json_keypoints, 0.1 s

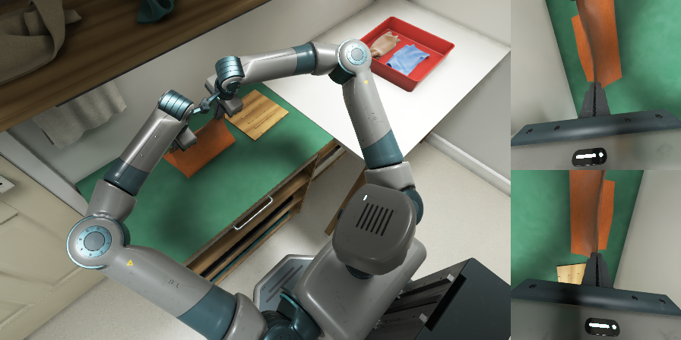R 694 -95 153, 37 -1 -93, 93 -1 37, 3. L 685 87 153, 37 0 -93, -93 1 -37, 2. Base. Camera 101 275 903, 38 -36 -85, -68 -74 0
{"right": {"points": [649.4, -93.8, 264.6, 683.2, -94.5, 148.9, 704.2, -94.7, 157.2]}, "left": {"points": [641.2, 86.8, 264.4, 675.1, 87.3, 148.7, 695.8, 87.2, 156.9]}, "base": [0.0, 0.0, 0.000]}

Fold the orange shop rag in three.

{"right": {"points": [667.6, -93.4, 247.0, 706.5, -94.1, 132.8, 729.8, -94.3, 143.6]}, "left": {"points": [659.6, 87.5, 245.9, 700.2, 88.3, 132.4, 720.8, 88.1, 142.1]}, "base": [-0.1, 0.0, 0.000]}
